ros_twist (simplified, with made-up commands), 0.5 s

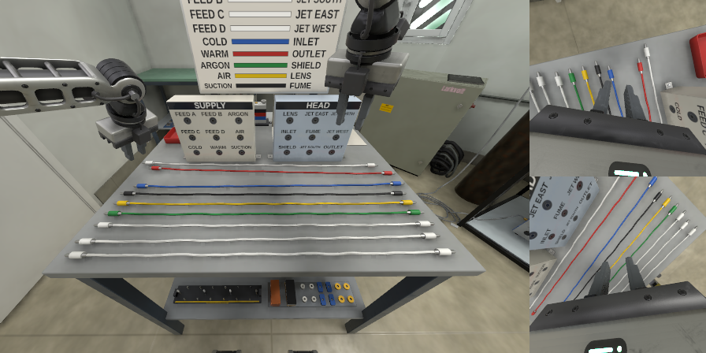R 489 -181 253, 20 -15 -97, -61 -79 0, 29. L 543 360 139, 21 41 -89, 89 -45 0, 25. Base. Head 0 40. Camera 125 0 404, 76 0 -64, 0 -100 0

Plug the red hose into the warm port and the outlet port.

right_twist: {linear: {x: 0.087, y: -0.176, z: -0.137}, angular: {x: -0.19, y: -0.16, z: -0.65}}
right_gripper: {position: 0.029}
left_twist: {linear: {x: 0.069, y: 0.023, z: -0.054}, angular: {x: 0.08, y: -0.04, z: 0.19}}
left_gripper: {position: 0.025}
cmd_vel: {linear: {x: 0.000, y: 0.000}, angular: {z: 0.000}}
head: {pan: 0.00, tilt: 0.00}
